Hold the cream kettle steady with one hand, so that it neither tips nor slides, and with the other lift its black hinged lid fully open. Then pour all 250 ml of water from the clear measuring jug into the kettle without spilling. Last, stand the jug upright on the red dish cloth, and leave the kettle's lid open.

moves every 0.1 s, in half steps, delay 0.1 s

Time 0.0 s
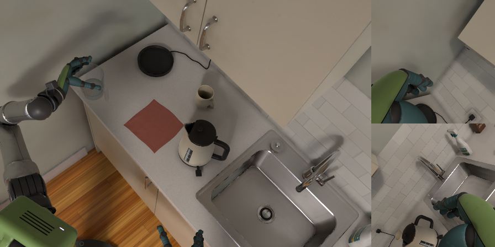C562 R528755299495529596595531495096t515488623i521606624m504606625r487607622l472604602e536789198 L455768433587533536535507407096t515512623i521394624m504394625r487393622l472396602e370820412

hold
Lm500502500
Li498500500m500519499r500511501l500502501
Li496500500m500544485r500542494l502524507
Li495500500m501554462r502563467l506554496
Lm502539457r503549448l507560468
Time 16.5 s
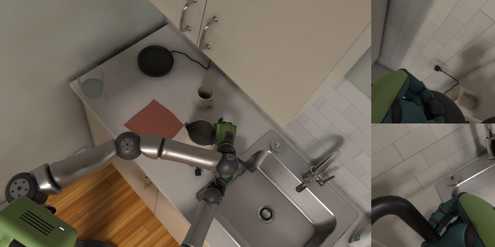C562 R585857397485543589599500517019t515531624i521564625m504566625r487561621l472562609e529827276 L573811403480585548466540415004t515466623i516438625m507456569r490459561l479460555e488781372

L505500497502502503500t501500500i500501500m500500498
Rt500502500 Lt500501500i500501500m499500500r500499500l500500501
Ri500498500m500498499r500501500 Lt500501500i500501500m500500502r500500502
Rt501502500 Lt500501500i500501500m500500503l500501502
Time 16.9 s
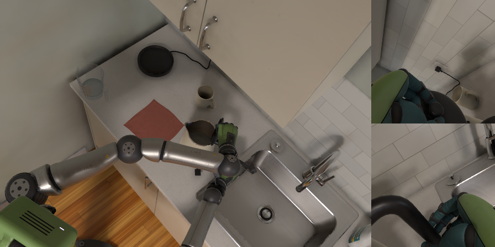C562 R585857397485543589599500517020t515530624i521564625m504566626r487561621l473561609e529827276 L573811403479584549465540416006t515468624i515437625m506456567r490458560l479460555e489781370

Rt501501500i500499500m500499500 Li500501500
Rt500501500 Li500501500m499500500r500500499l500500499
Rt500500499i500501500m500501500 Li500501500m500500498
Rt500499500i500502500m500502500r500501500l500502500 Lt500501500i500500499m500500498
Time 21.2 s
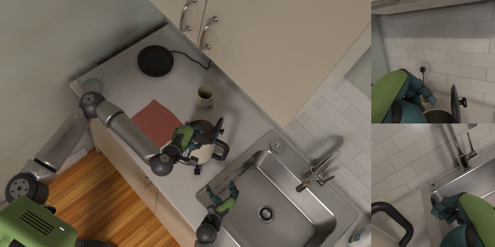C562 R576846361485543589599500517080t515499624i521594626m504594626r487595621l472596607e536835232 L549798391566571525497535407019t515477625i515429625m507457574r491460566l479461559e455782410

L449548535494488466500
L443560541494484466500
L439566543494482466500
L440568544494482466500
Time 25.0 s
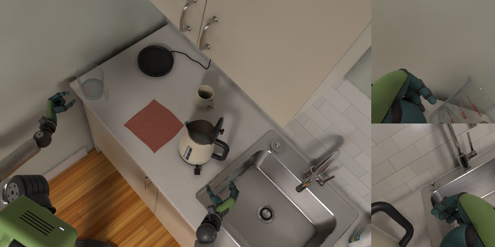C562 R576846361485543589599500517080t515499624i521594626m504594626r487595621l472596607e536835232 L417861461576512564564500423019t515477625i515429625m507457574r491460566l479461559e343854346

Lt499539496i502458492m497466538r497488533l500500519
Lt500549486i502453484m497436536r495449548l496473543
Lt500538483i506468486m499425516r494415529l490431533
Lt499521486i505482489m501450498r498431506l488420504
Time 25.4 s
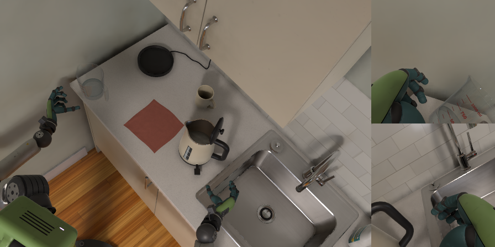C562 R576846361485543589599500517080t515499624i521594626m504594626r487595621l472596607e536835232 L417861461576512564564500423096t514522618i517382615m503409616r486429612l477449596e343854346

Lt501508493m501478494r503465492l494447485
Lt501503496m500491495r503485492l501481486
Lt501500499i500501501m500498500r502496499l504497497
L510502508t500496504i500505505m500503504r500502503l503502502e511512507
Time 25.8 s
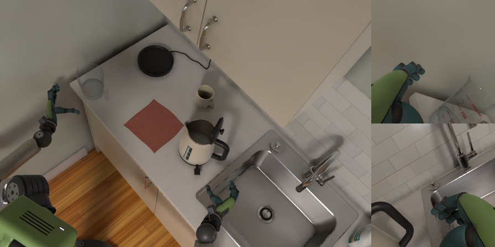C562 R576846361485543589599500517080t515499624i521594626m504594626r487595621l472596607e536835232 L417861461576512564564500423096t515536607i521371607m504372609r487372606l469380589e343854346

L525504522t500496504m500504504r500504504e527528519
L541508538t500496504i500506505m500505504r500505504e549544532
L555510551t500496503i500505503m500504503e570558540
L562510554t500496503e580558541
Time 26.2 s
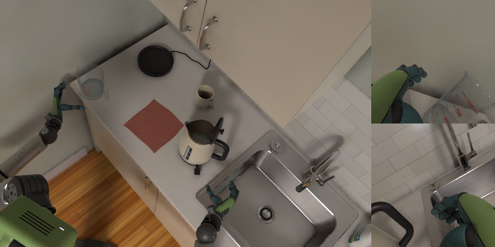C562 R576845361485543589599500517080t515499624i521594626m504594626r487595621l472596607e536835232 L423862467576512564564500423096t515531611i521377613m504377614r487377611l472382591e349859350

L560508551t500498501m500499500e574546542
L554506545t500497501i500503502m500501500e559528544
L546506538t500499500i500500501m500500501e543514542
L536506530t500498501i500501500m500502501e532508535
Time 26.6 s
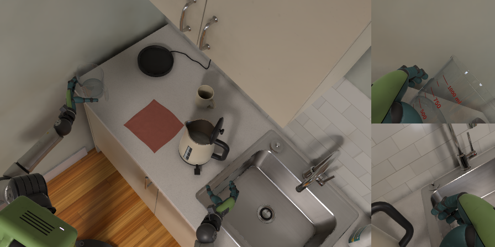C562 R576846361485543589599500517080t515499624i521594626m504594626r487595621l472596607e536835232 L436864477576512564564500423096t515528614i521381615m504378615r488378612l472382592e364869359

L528504523t500494504i500503501m500503501r500505504l500504504e524504525
L517502513t500491505i500506502m500503501e515502517
L508500505i500505502
Lt500507496i500497499m500497499r500500499l500499499
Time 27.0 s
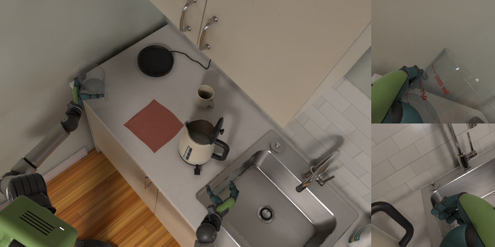C562 R576846361485543589599500517080t515499624i521594626m504594626r487595621l472596607e536835232 L441865481576512564564500423096t515520618i521382616m504381617r488383615l472386595e370871365

Lt500508496m500497499r500495496l500496496
Lt500505498m500500501r500499500l500501501
Lt500497502i500504503m500505503r500504503l500505504
Lt500495503i500505504m500505504r500505503
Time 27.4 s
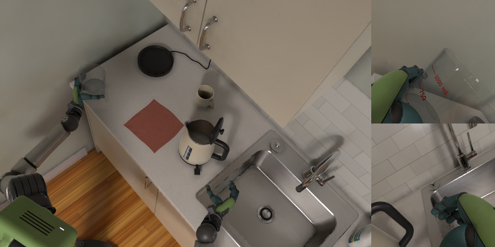C562 R576846361485543589599500517080t515499624i521594626m504594626r487595621l472596607e536835232 L441865481576512564564500423096t515526615i521379615m504380617r488381614l472386595e370871365

Lt500495503i500506504m500505504r500506503l500505503
Li500501500m500505503r500505503l500504503
Li500499499m500506503l500505503
Lt500498501m500506503r500504503l500504503
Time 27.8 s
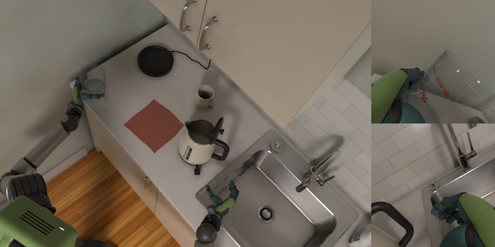C562 R576846361485543589599500517080t515499624i521594626m504594626r487595621l472596607e536835232 L441865481576512564564500423096t515520619i521383617m504387622r488388619l472392600e370871365

Lt500497501m500505502r500504503l500504502
Lt500494503m500500499r500505502
Lm500499499r500506501l500502501
Lt500493502i500505502m500503501r500500499l500497498
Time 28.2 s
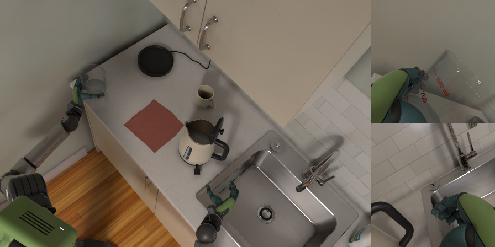C562 R576846361485543589599500517080t515499624i521594626m504594626r487595621l472596607e536835232 L441865481576512564564500423096t515518620i521382617m504390623r488392621l472398603e370871365

Lt501478504i500511504m500508502r500502501
Lt501465504i500517506m500512502r500504501
Lt501466503i500516505m500513502r500507502l500499500
Li500517505m500514502r500508502
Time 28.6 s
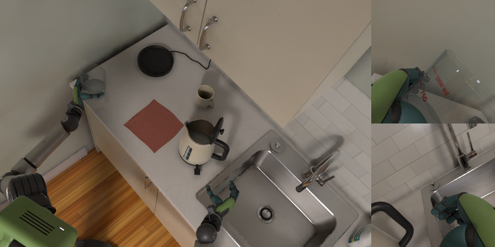C562 R576846361485543589599500517080t515499624i521594626m504594626r487595621l472596607e536835232 L441865481576512564564500423096t515511622i521386618m504390623r487392621l472395601e370871365

Lt500468503
hold
hold
hold
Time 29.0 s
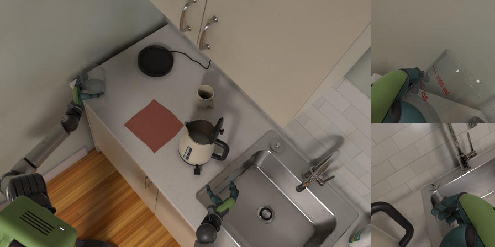C562 R576846361485543589599500517080t515499624i521594626m504594626r487595621l472596607e536835232 L441865481576512564564501423096t515511622i521386618m504390623r487391621l472394601e370871365

hold
Lt499470502i500518506m501516502r501510502
hold
hold
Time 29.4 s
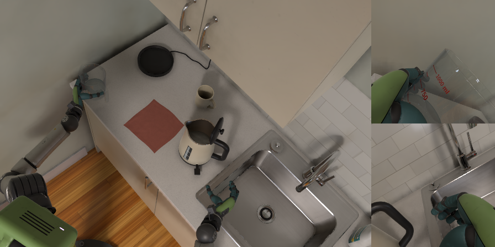C562 R576846361485543589599500517080t515499624i521594626m504594626r487595621l472596607e536835232 L441865481576512564564501423096t516510623i521385618m504389623r487391620l472394601e370871365

hold
Lt497470502i500519506
hold
hold
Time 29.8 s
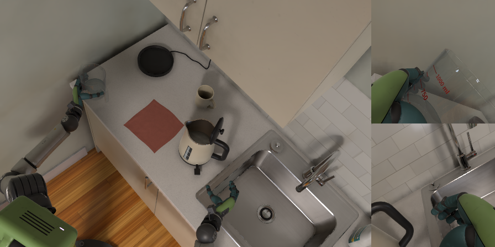C562 R576846361485543589599500517080t515499624i521594626m504594626r487595621l472596607e536835232 L441865481576512564564500423096t515510623i521385618m504389623r487391620l472394601e370871365

hold
L500478500
L502456499
L516442488499506498500e470470527
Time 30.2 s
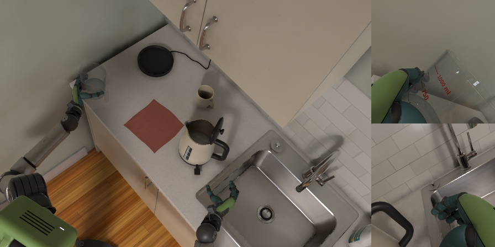C562 R576846361485543589599500517080t515499624i521594626m504594626r487595621l472596607e536835232 L441862481576512564564500423096t514510623i521385618m504389623r487390620l472394601e369870365

L530444473497512499500e466464529
L553462455496518500500t499471502e469468523
L569480441494524501500e476474519
L577490434494528501500e483476519
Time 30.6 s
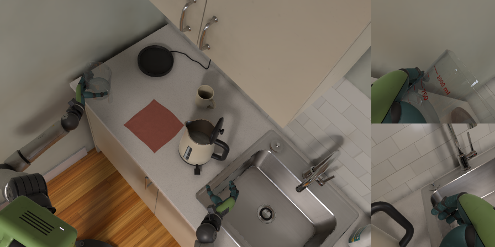C562 R576846361485543589599500517080t515499624i521594626m504594626r487595621l472596607e536835232 L450853474582514555556498417096t513510623i521385618m504389623r487390620l472394601e363864371

L579492433494530501500e486476524
L579492433494530501500e491476528
L579492433491530501500e496476533
L577492434491530501500t500472502r501512503e502476538
